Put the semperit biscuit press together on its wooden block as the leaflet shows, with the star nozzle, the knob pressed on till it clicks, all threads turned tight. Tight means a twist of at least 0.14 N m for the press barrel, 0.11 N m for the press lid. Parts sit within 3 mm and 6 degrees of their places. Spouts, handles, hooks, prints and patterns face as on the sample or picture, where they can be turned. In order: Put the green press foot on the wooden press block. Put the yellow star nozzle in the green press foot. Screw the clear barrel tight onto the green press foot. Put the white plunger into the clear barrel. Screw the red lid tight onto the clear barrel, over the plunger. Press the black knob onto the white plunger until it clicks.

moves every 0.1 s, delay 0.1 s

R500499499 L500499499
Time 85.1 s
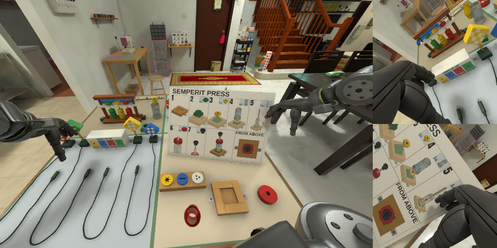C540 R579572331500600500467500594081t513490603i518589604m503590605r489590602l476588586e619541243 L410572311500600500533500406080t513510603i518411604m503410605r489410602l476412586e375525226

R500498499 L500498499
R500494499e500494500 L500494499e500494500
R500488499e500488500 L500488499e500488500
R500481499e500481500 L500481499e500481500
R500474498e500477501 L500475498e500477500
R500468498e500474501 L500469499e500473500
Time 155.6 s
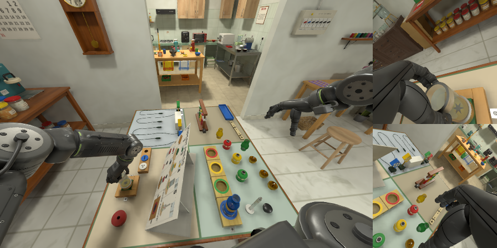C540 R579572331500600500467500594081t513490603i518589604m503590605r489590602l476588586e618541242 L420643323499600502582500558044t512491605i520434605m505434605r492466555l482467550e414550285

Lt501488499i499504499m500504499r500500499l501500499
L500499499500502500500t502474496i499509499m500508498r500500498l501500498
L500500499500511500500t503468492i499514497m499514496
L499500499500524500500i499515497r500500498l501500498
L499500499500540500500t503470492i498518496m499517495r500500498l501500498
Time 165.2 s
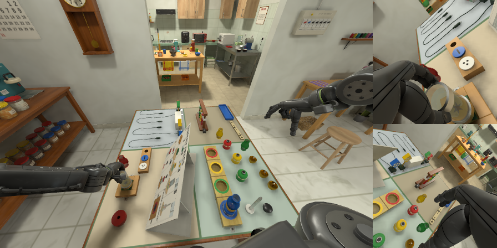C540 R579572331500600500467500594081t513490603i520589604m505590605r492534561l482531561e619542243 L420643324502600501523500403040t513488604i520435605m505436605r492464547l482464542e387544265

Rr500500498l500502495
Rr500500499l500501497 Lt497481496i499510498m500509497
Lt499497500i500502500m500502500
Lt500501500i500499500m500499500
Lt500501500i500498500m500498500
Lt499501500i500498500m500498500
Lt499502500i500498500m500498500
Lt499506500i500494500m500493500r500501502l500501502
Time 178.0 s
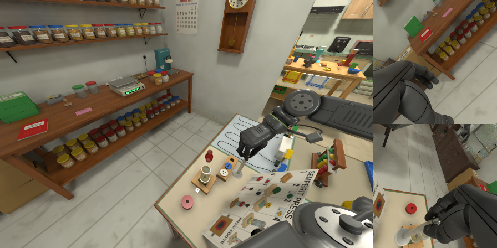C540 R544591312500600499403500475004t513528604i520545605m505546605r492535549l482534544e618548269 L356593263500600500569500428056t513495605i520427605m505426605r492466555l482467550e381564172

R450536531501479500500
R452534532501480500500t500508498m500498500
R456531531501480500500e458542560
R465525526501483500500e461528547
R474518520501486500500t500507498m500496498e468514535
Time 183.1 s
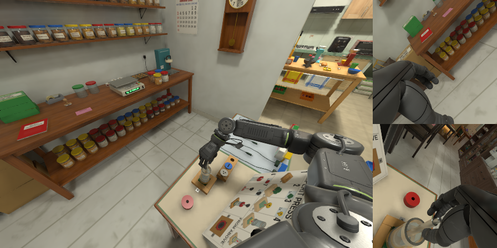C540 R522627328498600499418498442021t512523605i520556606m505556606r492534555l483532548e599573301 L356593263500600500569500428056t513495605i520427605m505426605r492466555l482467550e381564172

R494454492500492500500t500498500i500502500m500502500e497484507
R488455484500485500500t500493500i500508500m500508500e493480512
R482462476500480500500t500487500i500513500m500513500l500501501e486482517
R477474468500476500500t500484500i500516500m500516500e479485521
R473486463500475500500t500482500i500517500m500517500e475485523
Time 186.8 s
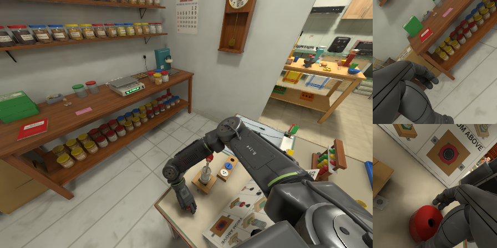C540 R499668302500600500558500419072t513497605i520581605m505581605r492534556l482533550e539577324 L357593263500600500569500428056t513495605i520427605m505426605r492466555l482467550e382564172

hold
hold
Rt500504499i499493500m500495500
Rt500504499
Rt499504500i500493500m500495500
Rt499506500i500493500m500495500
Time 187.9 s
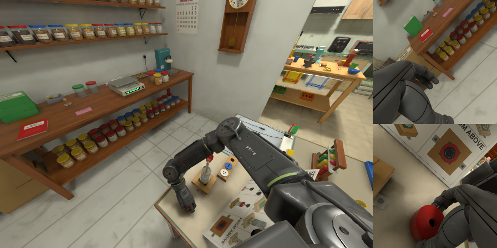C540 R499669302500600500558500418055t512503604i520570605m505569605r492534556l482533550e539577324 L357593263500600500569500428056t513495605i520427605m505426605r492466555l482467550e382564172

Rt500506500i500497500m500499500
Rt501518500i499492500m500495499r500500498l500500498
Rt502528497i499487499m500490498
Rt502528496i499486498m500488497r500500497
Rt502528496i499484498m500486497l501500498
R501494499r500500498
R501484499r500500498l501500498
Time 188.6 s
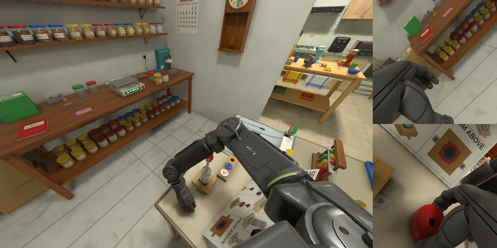C540 R499669302500600500558500418051t513506605i520569605m505569605r492534553l482533547e539577324 L357593263500600500569500428056t513495605i520427605m505426605r492466555l482467550e382564172

R501469499500499501500r500500498l500500498e506477506
R501453500500497501500e505460508
R502439500500494500500t501529495r500500498l500500498e501446508
R503431500500489500500e495436505 Le499498502
R505428500500484499500e492430500
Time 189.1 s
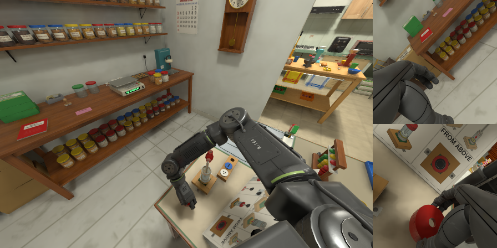C540 R499652303499600501561501421050t512506605i520569605m505569605r492533550l482533545e540561326 L357593263500600500569500428056t513495605i520427605m505426605r492466555l482467550e382564172

R506426502500481499500r500501498l500501499e490423494
R512428506499480499500e496426489
R519431513499481499500e506429485
R528441523499482499500e518440484
R537454535500484500500e525450483
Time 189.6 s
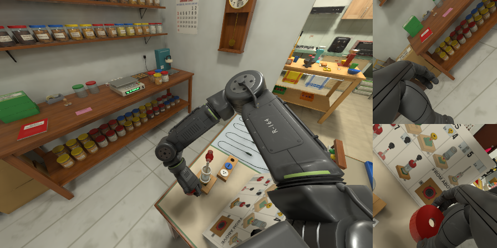C540 R503624305499600500579501439050t512506605i520569605m505569605r492534548l482534543e541532323 L357594263500600500569500428056t513495605i520427605m505426605r492466555l482467550e382564172

R542472544500485500500t503528496r499501499l500501499e525464486
R544489550500485499500e522478490
R539501548500488499500e517491495
R532507541500491499500e512500499
R522507529
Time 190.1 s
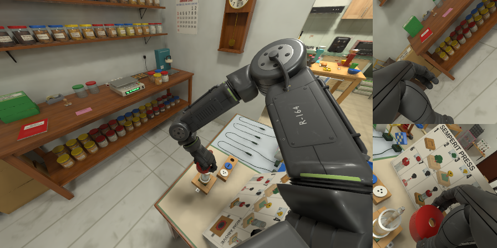C540 R518616322499600500589501455050t512506605i520569605m505568605r491535547l482535543e550523319 L356593263500600500569500428056t513495605i520427605m505426605r492466555l482467550e381564172

R514505517
hold
hold
hold
hold
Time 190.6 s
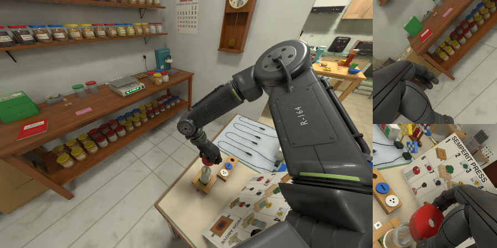C540 R523618328500600500591500458050t512506605i520569605m505568605r491535547l482535543e551524319 L356593263500600500569500428056t513495605i520427605m505426605r492466555l482467550e382564171

R501505499501500500500
R501511498502500500500
R501516498
R501518499
R501516499
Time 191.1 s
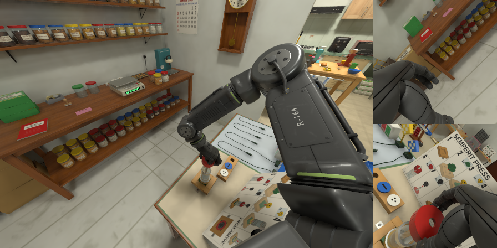C540 R523622328500600501591501458050t512506605i520569605m505568605r491535547l482535543e550527320 L356593263500600500569500428056t513495605i520427605m505426605r492466555l482467550e382564171

R501513499
R501508499
hold
hold
hold
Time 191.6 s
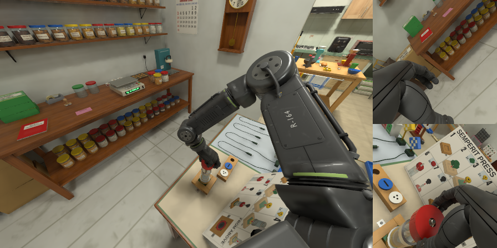C540 R523626328500600501591501458050t512506605i520569605m505568605r491535547l482535543e549529321 L356593263500600500569500428056t513495605i520427605m505426605r492466555l482467550e382564171

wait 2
R502501499
R502502499
R501504499
R501505500
R501505500
hold
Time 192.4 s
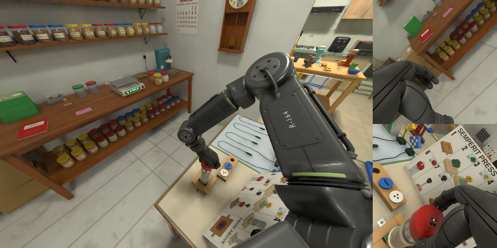C540 R523627328500600501591501458050t512506605i520569605m505568605r491535547l482535543e549530322 L356593263500600500569500428056t513495605i520427605m505426605r492466555l482467550e382564171

hold
hold
R501500499
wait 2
R502508499
R502516499
R502523499
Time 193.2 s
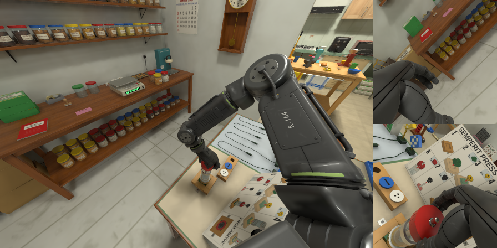C540 R523630328500600501591501458050t512506605i520569605m505568605r491535547l482535543e548532322 L356593263500600500569500428056t513495605i520427605m505426605r492466555l482467550e382564172

R502527499
R501524500
R501519499500502500500
R501511499500512500500
R501505499500525500500
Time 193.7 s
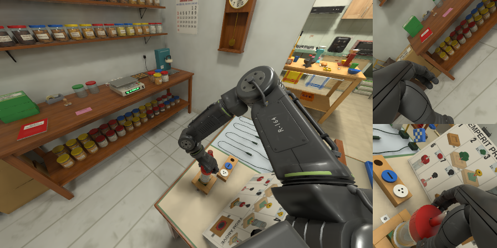C540 R523639328500600501589500455050t512506605i520569605m505568605r491535547l482535543e546539324 L357593262500600500569500428056t513495605i520427605m505426605r492466555l482467550e382564171

R501501499500541501500
R500501499500555501500e534519501
R500501499500564500500
R500501500500568500500e551524495
R500501500500569500500e559528490
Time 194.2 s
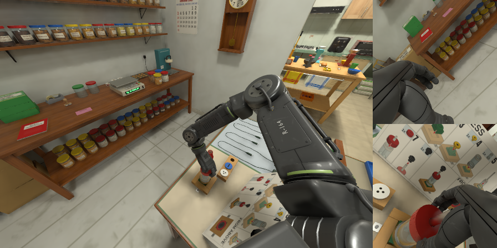C540 R522639328501600501546501411050t513506605i520569605m505568605r491535547l482535543e559546324 L357593263500600500569500428056t513495605i520427605m505426605r492466555l482467550e382564171

R500501500500570501500e566533484
R501501500500570501500e569535477
R501501501500570501500
R502501501500570501500e561523466
R501500501500570501500
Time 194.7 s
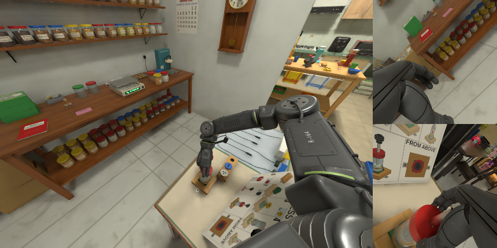C540 R521639328502600501454502411050t512505605i520569605m505568605r491535547l482535543e584557315 L356593263500600500569500428056t513495605i520427605m505426605r492466555l482467550e381564172

R501500501500570501500
R502500501500569501500t503522498i498488499m500490498r500501500e543505464
R502500501500560501500t501507500i499496500m500496500
R501500501500547502500t500499500i500501500m500501500r500499500e525505475
R501500500500520502500t500498500r500499500
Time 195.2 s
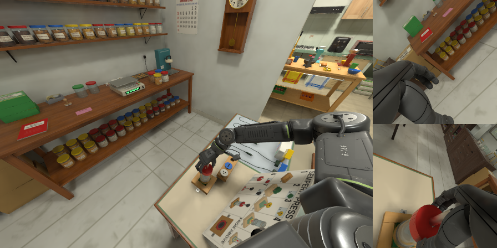C540 R522639329502600499401502483052t512505605i520570605m505569605r491536547l482535543e600559303 L356593263500600500569500428056t513495605i520427605m505426605r492466555l482467550e381564172

R501500499501493501500t500498500i500501500m500501500
R501500498501467500500t500498500i500502500m500502500
R500500498500449500500t500495500i500507500m500507500r500500501l500500501
R499499498500439500500t500496500i500509500m500508500r500500503l500499501e467504529
R499498497499437501500t500499500i500506500r500501504l500499503
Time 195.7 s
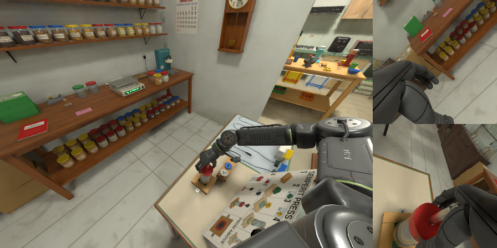C540 R522640329502600500408502460063t512500605i520576605m505575605r491535548l482535543e595562307 L356594263500600500569500428056t513495605i520427605m505426605r492466555l482467550e381564172

R499498497499447501500i500502500r500499505l501498505
R500498498499460501500i500499500r500499503e473498519
R501499498500470500500r500500502l500500503
R501499499500475500500r500500502l500500501
R501499499500477500500l500500502
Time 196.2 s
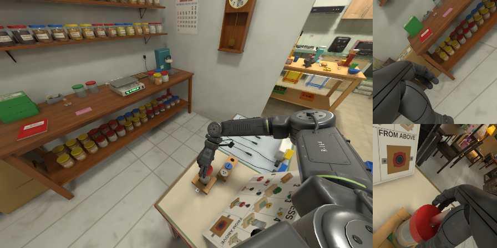C540 R522639328501600500453500412066t512500605i520579605m505579605r492534553l482533548e585562315 L356593263500600500569500428056t513495605i520427605m505426605r492466555l482467550e381564171

R501500499500476499500r500500502
R501500499500464500500e470489516
R501500499501451500500r500500501e457478521
R501499499501441500500e447468521
R502499499501436499500e446470518
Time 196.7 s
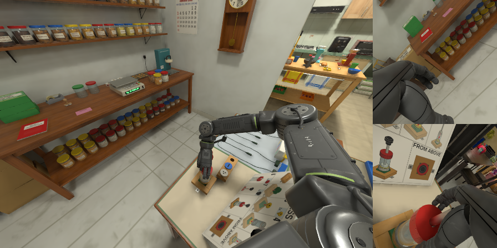C540 R522640328500600501496501400066t512500605i520579605m505579605r492534555l482533550e572557321 L356593263500600500569500428056t513495605i520427605m505426605r492466555l482467550e381564171

R503499499500434499500e445471514
R503499499500433499500e450472509
R503499500500433499500e457474505
R503499500500435499500t501502500i500497500m500497500e464478502
R502499500500443499500t501504500i500495500m500495500e468478500
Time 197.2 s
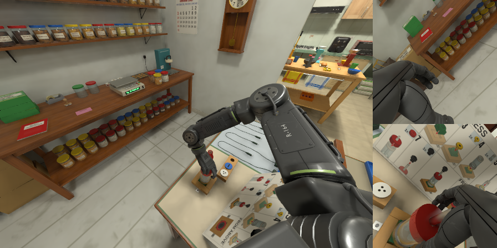C540 R522639328499600501577501436066t512500605i520579605m505579605r492534555l482533550e554546325 L357594262500600500569500428056t513495605i520427605m505426605r492466555l482467550e382564171

R502499500500454499500m500495500e472478498
R502499500500470500500t500504500i500495500m500495500
R502499500500484500500t500504500i500495500m500495500
Rt500499500i500495500m500495500
Ri500499500m500495500
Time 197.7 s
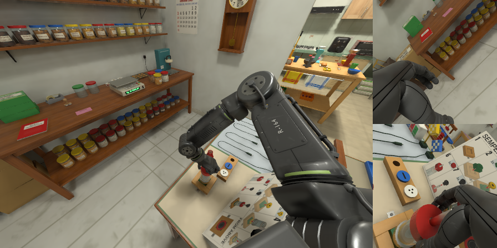C540 R523639328499600501599501483055t513504605i520571605m505571605r492534555l482533550e548540325 L357593263500600500569500428056t513495605i520427605m505426605r492466555l482467550e382564172

R501500499t500506500i499498500m500498500
Rt501519499i499493500m500495499r500500498l500500498
R500500499500507500500t501529496i499488499m500490498l501500498
R501500499500517500500t501529496i499487499m500488497r500500497
R501500499500532500500t501528495i499484498m500485497l501501498
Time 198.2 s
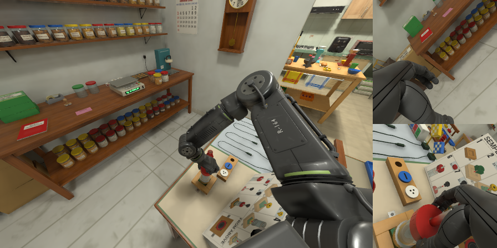C540 R523639328500600501598500480051t513507605i520571605m505570605r492534554l482533548e548541325 L357593263500600500569500428056t513495605i520427605m505426605r492466555l482467550e382564171

R501500498500547500500t502528495i498484498r500500498e514513502
R500501499500558500500r500500498l500500498
R500501499500564500500r500500498l500500498e524513500
R500500499500566501500
R500500499500566501500t503529495r500500498l500500498
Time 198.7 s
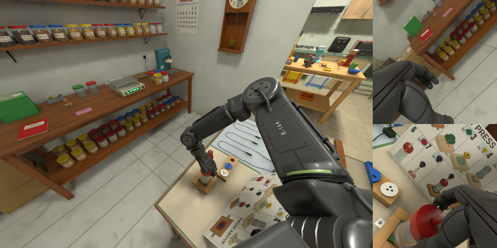C540 R522640328501600501562500422051t512507605i521570605m505570605r492534551l482534546e556546325 L357594262500600500569500428056t513495605i520427605m505426605r492466555l482467550e382564171

R500500500500567501500e549519491
R500501500500567500500e559527485
R500501500500567500500r500501498l500501499e563532480
R501500501500566500500e564531473 Le499498501
R501500501500566501500
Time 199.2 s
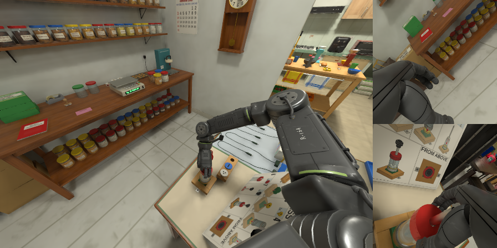C540 R521640328502600501466501406051t514506605i521570605m505569605r492535548l482534543e578555319 L356594263500600500569500428056t513495605i520427605m505426605r492466555l482467550e381564171

R501500501500567501500
R501500501500567501500
R501500501500567501500e544505465
R501500501501561501500t500515499i499492500m500493499
R501500500501552501500t501500500i500499500m500499500e529506472
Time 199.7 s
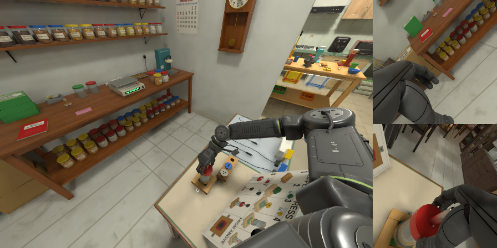C540 R522640329503600499404502471051t513506605i521570605m505570605r492535548l482534543e597559306 L356593263500600500569500428056t513495605i520427605m505426605r492466555l482467550e381563172

R500500499501531502500t500499500i500501500m500501500
R500500499500504502500t500498500i500501500m500501500
R500499499500475501500t500498500i500502500m500502500
R500500498500452500500t500498500i500503500m500503500
R500499498500437500500t500495500i499507500m500508500r500499503l500499502
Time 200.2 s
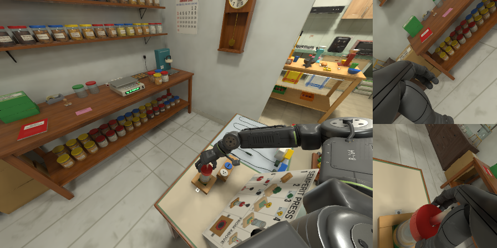C540 R522640329502600499402501481057t513503605i521573606m505572605r492535548l482534543e598561304 L356593263500600500569500428056t513495605i520427605m505426605r492466555l482467550e381563172

R499499497500430501500t500497500m500506500l500499504
R499498497500428501500e453502534
R500499497499427501500t499500500i500501500r500500504e448494534 Le500503501
R500498498499427500500r500500504l500500501e441484534
R501499498500426499500l500500501e437474531 Le499505503
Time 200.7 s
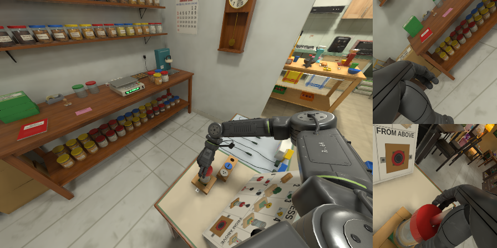C540 R522640328501600500459501409066t513500605i520579606m505579605r492534552l482533547e581561317 L356594263500600500569500428056t513495605i520427605m505426605r492466555l482467550e381564171

R502498499500426499500r500500502l501499503e437469525
R503498500501426499500e438466519
R504498501501427499500r500500501l500500501e442467513
R504499501501427499500e448470508
R504499501501432498500t500504500i500496500m500495500l500500501e459476504
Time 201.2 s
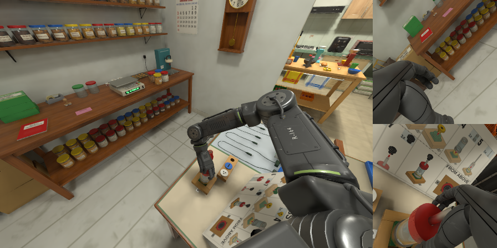C540 R522640327499600501564501423066t512500605i520579606m505579605r492534555l482533549e559549325 L357593262500600500569500428056t513495605i520427605m505426605r492466555l482467550e382565171

R503499501501441499500l500500501e465478501
R502499501500457499500t500504500i500496500m500495500e472479499
R502499500500475499500t500504500i500496500m500495500
Rt500504500i500496500m500495500
Rt500504500i500496500m500495500
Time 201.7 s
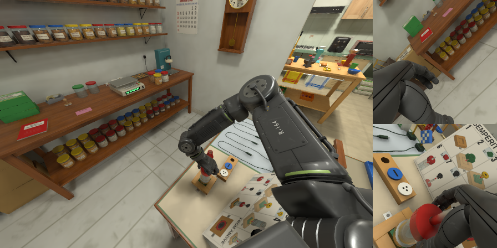C540 R522640328500600501595501469055t513505605i520573606m505572606r492534555l482533550e549542325 L357594263500600500569500428056t513495605i520427605m505426605r492466555l482467550e382565172

Rt500499500i500496500m501500500
Rt500505500i500499500m500497499
R501499500500502500500t501517499i499494500m500493498r500500498l501500498
R501499500500513501500t502528496i499490499m500488497
R501500500500526501500t502528495i499488499m500487497r500500497
